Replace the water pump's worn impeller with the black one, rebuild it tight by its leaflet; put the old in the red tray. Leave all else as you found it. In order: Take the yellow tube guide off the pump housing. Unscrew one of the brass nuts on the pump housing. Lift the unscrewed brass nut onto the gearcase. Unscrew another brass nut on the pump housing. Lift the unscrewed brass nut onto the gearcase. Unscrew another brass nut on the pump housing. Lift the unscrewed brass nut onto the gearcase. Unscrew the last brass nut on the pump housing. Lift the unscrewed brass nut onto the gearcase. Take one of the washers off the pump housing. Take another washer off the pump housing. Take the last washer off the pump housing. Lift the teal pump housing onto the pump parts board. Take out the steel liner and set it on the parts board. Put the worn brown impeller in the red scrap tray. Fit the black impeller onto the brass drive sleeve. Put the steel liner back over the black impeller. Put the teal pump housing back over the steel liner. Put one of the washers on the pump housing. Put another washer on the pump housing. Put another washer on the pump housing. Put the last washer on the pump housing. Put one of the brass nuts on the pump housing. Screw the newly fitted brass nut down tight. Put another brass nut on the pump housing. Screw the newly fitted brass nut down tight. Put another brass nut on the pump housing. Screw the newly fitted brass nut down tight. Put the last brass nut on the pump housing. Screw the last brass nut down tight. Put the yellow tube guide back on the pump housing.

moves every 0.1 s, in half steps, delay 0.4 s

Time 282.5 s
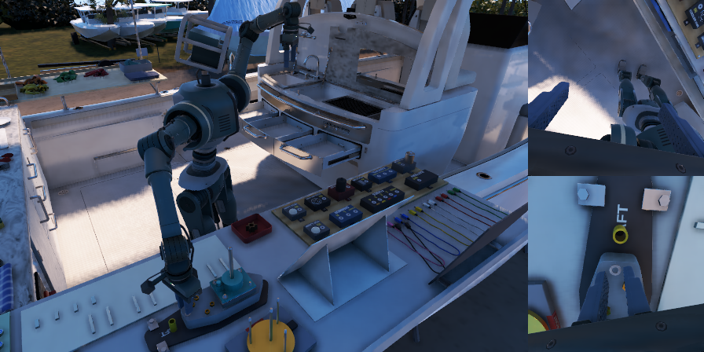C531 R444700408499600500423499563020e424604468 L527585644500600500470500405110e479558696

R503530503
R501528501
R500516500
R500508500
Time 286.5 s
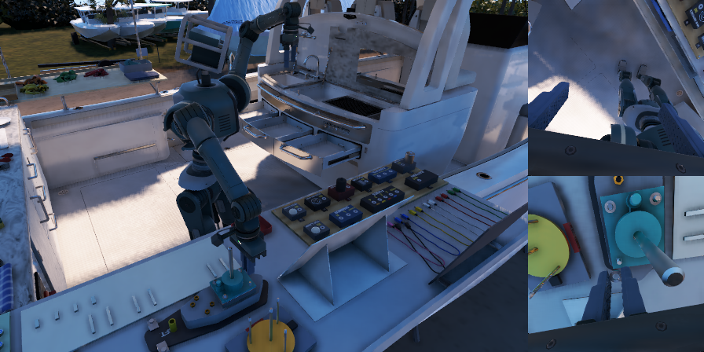C531 R489685429499600500440499580014e450589477 L527585644500600500470500405110e479558696

hold
R500512500
R500526500
R500526500499500499500
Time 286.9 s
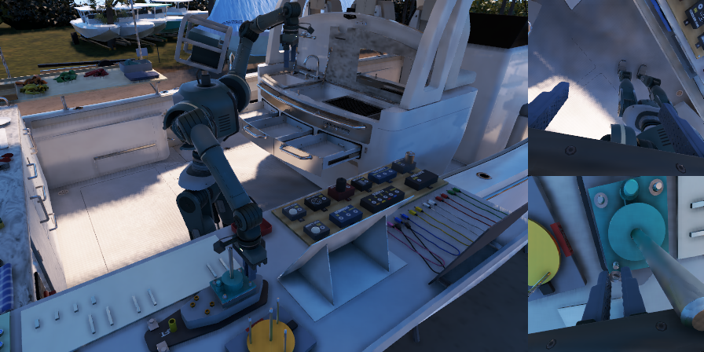C531 R488690429499600501443499582014e451591476 L527585644500600500470500405110e479558696

R500518500
R499512501
R500512500
R500514500
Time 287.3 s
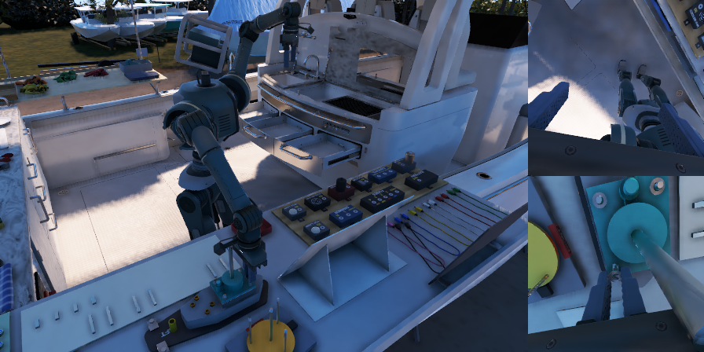C531 R488694429499600500443499582014e452593476 L527585644500600500470500405110e479558696

R500514500
R500510500
R500506500500500500510
R500502500500500500506
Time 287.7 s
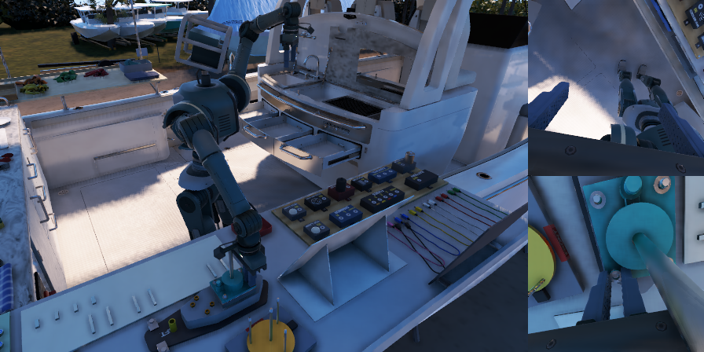C531 R488697429499600500443500582014e452595475 L527585644500600500470500405110e479558696

hold
hold
hold
hold
